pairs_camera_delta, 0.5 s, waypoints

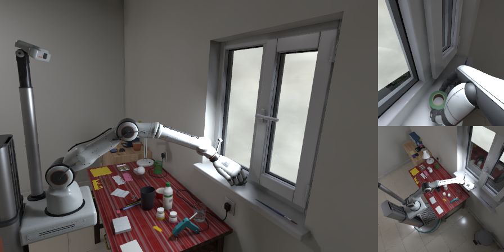R 282 312 1226, 39 74 55, 66 18 -73, 35, tips 22 26 177, 21 104 179, 9 62 105, -14 57 94, -31 56 85. Camera 831, 5 -98 -21

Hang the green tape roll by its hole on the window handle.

position x=+0 y=+1 z=+0 rotation rx=-0.1 ry=+0.0 rz=-0.1 grip=-16 thumb thumb_x=+0 thumb_y=+15 thumb_z=-3 index index_x=+1 index_y=-17 index_z=-3 middle middle_x=+0 middle_y=+0 middle_z=-7 ring ring_x=+0 ring_y=+0 ring_z=-6 little little_x=+1 little_y=+1 little_z=-6
